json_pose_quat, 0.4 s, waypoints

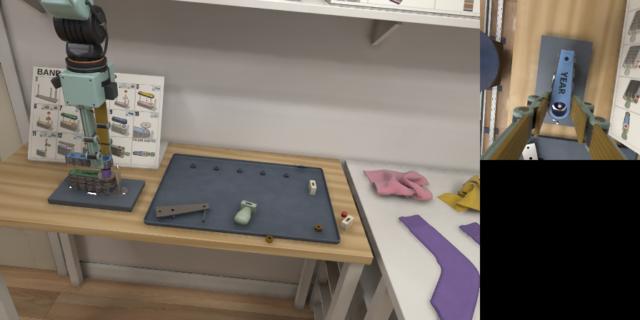R 697 -7 135, 0 0 -100, 100 -1 0, 41. Base. Camera -104 -395 644, 86 1 -52, 6 -100 8
{"arm": {"position": [0.697, -0.007, 0.135], "rotation": [0.001, 0.709, 0.705, 0.000], "gripper": 0.041}, "base": [0.000, 0.000, 0.000]}

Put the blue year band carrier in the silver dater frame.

{"arm": {"position": [0.697, -0.007, 0.126], "gripper": 0.030}}
